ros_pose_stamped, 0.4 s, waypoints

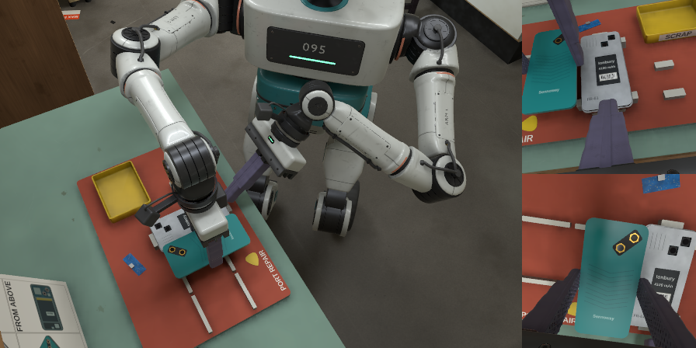R 571 -119 67, 0 0 -100, -74 -67 0, 73. L 453 -105 56, 48 -52 -70, -74 -67 -1, 0. Camera 931 60 870, -55 -12 -83, -23 97 1
right_pose: {position: {x: 0.5707, y: -0.1193, z: 0.0666}, orientation: {x: 0.914, y: -0.405, z: -0.002, w: 0.000}}
right_gripper: {position: 0.0731}
left_pose: {position: {x: 0.4531, y: -0.1046, z: 0.0563}, orientation: {x: 0.844, y: -0.373, z: 0.354, w: 0.153}}
left_gripper: {position: 0.0000}

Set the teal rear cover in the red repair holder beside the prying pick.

right_pose: {position: {x: 0.6142, y: -0.0702, z: 0.0531}, orientation: {x: 0.914, y: -0.405, z: 0.004, w: -0.002}}
right_gripper: {position: 0.0632}
left_pose: {position: {x: 0.4564, y: -0.1085, z: 0.0628}, orientation: {x: 0.827, y: -0.364, z: 0.391, w: 0.173}}
left_gripper: {position: 0.0002}
